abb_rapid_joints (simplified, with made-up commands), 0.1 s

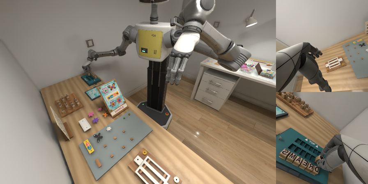R joints -29 41 33 112 48 -62 4, 320 -692 59, 2 -1 -100, 94 -33 2, 2, tips 16 38 134, 18 64 136, 7 49 68, -11 47 60. L joints 55 71 -15 121 73 -103 50, 593 356 474, 0 0 -100, -100 0 0, 104, tips 9 10 133, 25 -112 135, 7 -113 135, -11 -113 131. Torso joints 797. Base. Camera 1015 451 712, -65 -43 -63, -52 85 -4
T_ROB_R: MoveAbsJ [-29.2,41.1,32.6,111.7,48.3,-62.0,3.8], v10, fine, tool0;
T_ROB_R: g_MoveTo 2.5;
T_ROB_R: Set_thumb [16.4,37.7,134.0];
T_ROB_R: Set_index [17.8,64.2,135.6];
T_ROB_R: Set_middle [6.9,48.5,68.0];
T_ROB_R: Set_ring [-11.1,47.0,60.4];
T_ROB_L: MoveAbsJ [54.7,71.0,-14.9,121.4,72.9,-102.7,50.1], v10, fine, tool0;
T_ROB_L: g_MoveTo 103.7;
T_ROB_L: Set_thumb [8.8,9.9,133.1];
T_ROB_L: Set_index [24.9,-112.5,134.8];
T_ROB_L: Set_middle [6.5,-112.6,135.3];
T_ROB_L: Set_ring [-11.3,-113.2,131.3];
Set_torso [797.2];
Set_base [0.0,0.0,0.0];

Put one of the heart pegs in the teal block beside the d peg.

T_ROB_R: MoveAbsJ [-28.6,40.8,32.2,110.8,47.7,-61.3,3.6], v40, fine, tool0;
T_ROB_R: g_MoveTo 0.0;
T_ROB_R: Set_thumb [17.2,47.5,131.1];
T_ROB_R: Set_index [19.1,53.8,132.3];
T_ROB_R: Set_middle [6.8,48.0,68.2];
T_ROB_R: Set_ring [-11.1,46.4,60.6];
